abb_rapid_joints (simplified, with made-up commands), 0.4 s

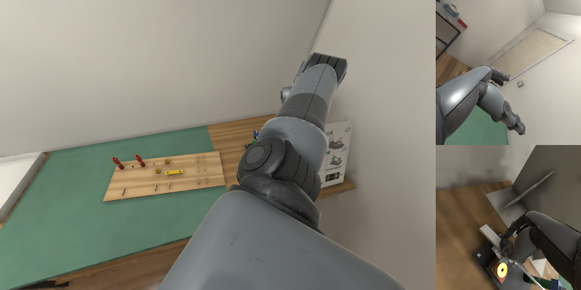R joints 43 106 -129 52 -26 76 -54, 100 -743 925, 19 6 -98, -89 43 -15, 9, tips 16 28 124, 25 61 126, 6 45 63, -14 43 56. L joints -46 80 68 137 -122 34 -40, 486 277 1347, 74 -67 -2, -66 -74 11, 96, tips 17 13 122, 29 -106 123, 6 -107 125, -18 -107 121. Torso joints 723. Base. Head -57 48. Camera 94 -66 1477, 37 -56 -74, -83 -55 0
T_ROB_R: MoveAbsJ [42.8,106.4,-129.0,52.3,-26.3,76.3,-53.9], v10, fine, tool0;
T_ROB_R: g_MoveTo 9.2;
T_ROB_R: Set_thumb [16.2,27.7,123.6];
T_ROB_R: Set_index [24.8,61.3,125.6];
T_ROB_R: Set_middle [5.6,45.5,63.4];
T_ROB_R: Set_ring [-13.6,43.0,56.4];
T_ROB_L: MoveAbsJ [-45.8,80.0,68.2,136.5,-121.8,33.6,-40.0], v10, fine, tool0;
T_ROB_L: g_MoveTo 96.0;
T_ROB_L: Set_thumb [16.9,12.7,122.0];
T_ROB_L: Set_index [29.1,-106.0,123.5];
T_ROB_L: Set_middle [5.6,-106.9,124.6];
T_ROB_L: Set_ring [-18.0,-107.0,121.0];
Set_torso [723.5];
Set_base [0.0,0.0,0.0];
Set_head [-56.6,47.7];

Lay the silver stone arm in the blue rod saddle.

T_ROB_R: MoveAbsJ [42.8,106.4,-129.0,52.3,-26.3,76.3,-54.0], v10, fine, tool0;
T_ROB_R: g_MoveTo 16.3;
T_ROB_R: Set_thumb [15.9,21.8,123.7];
T_ROB_R: Set_index [24.9,66.2,125.7];
T_ROB_R: Set_middle [5.6,45.5,63.3];
T_ROB_R: Set_ring [-13.4,42.6,56.7];
Set_head [-56.5,47.6];
